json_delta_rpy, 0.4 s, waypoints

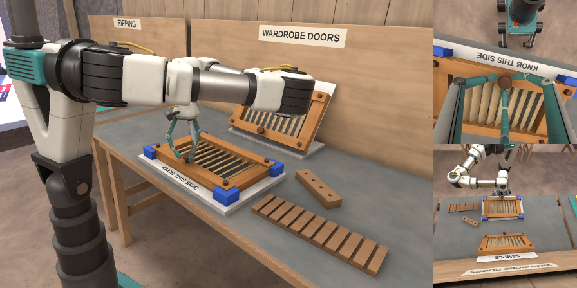R 358 -140 89, 0 0 -100, 52 86 0, 40, tips 0 -26 200, 23 13 199, -23 13 200. Base. Camera -345 -696 549, 77 48 -42, 53 -85 0

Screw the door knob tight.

{"arm": {"position": {"x": -0.4, "y": 0.3, "z": -0.2}, "rotation": {"roll": -0.4, "pitch": -0.1, "yaw": -1.6}, "grip": 0.15, "thumb": {"thumb_x": 0.0, "thumb_y": 6.0, "thumb_z": 0.0}, "index": {"index_x": -9.0, "index_y": -5.0, "index_z": 0.0}, "middle": {"middle_x": 5.0, "middle_y": -2.0, "middle_z": 0.0}}, "base": {"forward": 0.2, "left": 0.0, "turn_left": 0.0}}
